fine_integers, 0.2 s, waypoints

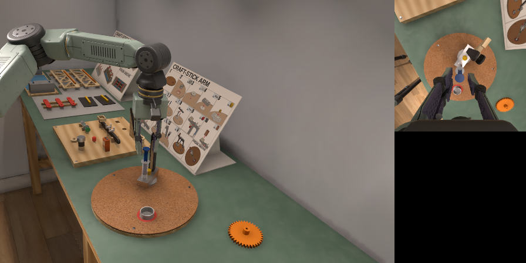R 621 -138 134, 0 0 -100, 83 -56 0, 33. Base. Camera 82 -665 560, 74 51 -44, 61 -78 13
62117,-13830,13369,-27750,-14717,69,3348,0,0,0

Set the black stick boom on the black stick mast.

62243,-13471,15170,-27748,-14713,38,3351,-13,2,0
